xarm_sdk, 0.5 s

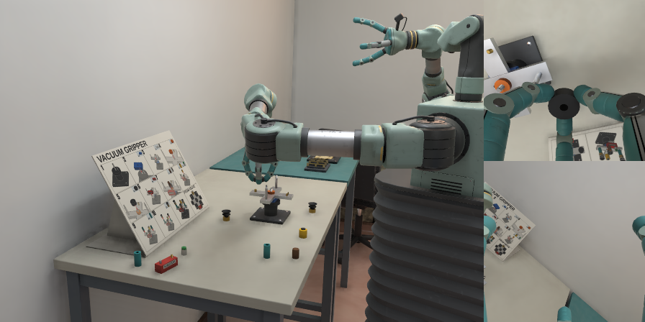R 424 -218 561, 82 57 -7, 58 -81 12, 142, tips 0 -82 147, 71 41 147, -71 41 147. L 542 166 160, -1 0 -100, -54 84 0, 25, tips 0 20 146, 18 -10 146, -19 -11 146. Base. Camera -241 1242 538, 60 -76 -24, -78 -62 1
right.set_servo_cartesian([423.6, -218.0, 561.0, 120.1, -81.9, 95.2])
right.set_gripper_position(850)
right.move_thumb(0.0, -81.8, 146.7)
right.move_index(70.7, 40.8, 146.7)
right.move_middle(-70.7, 40.8, 146.7)
left.set_servo_cartesian([542.5, 165.7, 159.6, 179.7, -0.2, -147.1])
left.set_gripper_position(152)
left.move_thumb(0.0, 19.6, 146.1)
left.move_index(18.0, -10.2, 146.3)
left.move_middle(-19.0, -10.8, 146.3)
base.move(0.0, 0.0, 0.0)

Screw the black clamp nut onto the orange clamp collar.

right.set_servo_cartesian([423.9, -218.9, 560.8, 119.7, -81.9, 95.7])
left.set_servo_cartesian([563.1, 68.9, 136.3, 179.9, -0.3, -143.3])
left.set_gripper_position(63)
left.move_thumb(0.0, 12.6, 144.1)
left.move_index(8.0, -6.2, 142.3)
left.move_middle(-9.0, -4.8, 142.3)
base.move(-0.1, -0.1, 0.0)
